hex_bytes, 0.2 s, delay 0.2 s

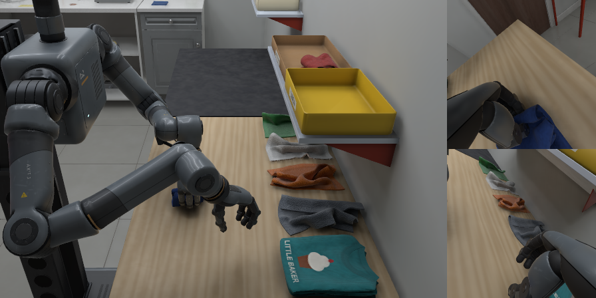R 25 665 764, 0 100 0, 81 0 58, 37, tips 17 20 123, 26 74 124, 6 74 124, -15 74 121. L -110 757 978, -2 95 30, -6 -30 95, 7, tips 17 -39 122, 25 -61 124, 6 -62 124, -14 -59 121. Base. Camera 782, 0 51 86, 100 0 0

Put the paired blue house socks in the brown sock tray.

8008008008008008009C28008008008008008008008008008008008007F786875887080E7D6FFF800800800800800800800800800800800800800800800
